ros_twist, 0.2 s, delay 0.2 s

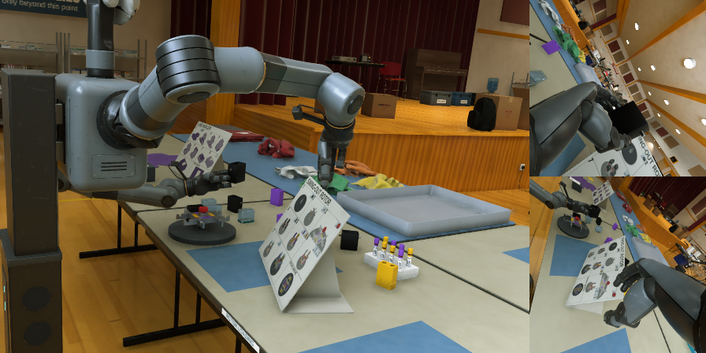R 467 -358 1168, -1 0 -100, 62 78 -1, 49, tips 17 13 124, 26 79 125, 6 79 125, -13 40 67. L 532 210 1035, 46 -85 26, -88 -48 0, 52, tips 16 -13 123, 27 -81 125, 6 -81 125, -14 -43 57. Base. Camera -249 -1249 1425, 51 83 -23, 86 -51 8

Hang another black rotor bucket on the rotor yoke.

right_twist: {linear: {x: 0.038, y: 0.297, z: -0.021}, angular: {x: 0.04, y: 0.00, z: 0.71}}
right_gripper: {position: 0.044}
right_thumb: {thumb_x: -0.005, thumb_y: -0.002, thumb_z: 0.002}
right_index: {index_x: -0.002, index_y: 0.011, index_z: 0.000}
right_middle: {middle_x: 0.000, middle_y: 0.012, middle_z: 0.000}
right_ring: {ring_x: 0.000, ring_y: 0.000, ring_z: 0.000}
left_twist: {linear: {x: 0.000, y: 0.000, z: 0.000}, angular: {x: 0.00, y: 0.00, z: 0.00}}
left_gripper: {position: 0.036}
left_thumb: {thumb_x: 0.000, thumb_y: 0.000, thumb_z: 0.000}
left_index: {index_x: 0.000, index_y: 0.000, index_z: 0.000}
left_middle: {middle_x: 0.000, middle_y: 0.000, middle_z: 0.000}
left_ring: {ring_x: 0.000, ring_y: 0.000, ring_z: 0.000}
cmd_vel: {linear: {x: 0.000, y: 0.000}, angular: {z: 0.00}}
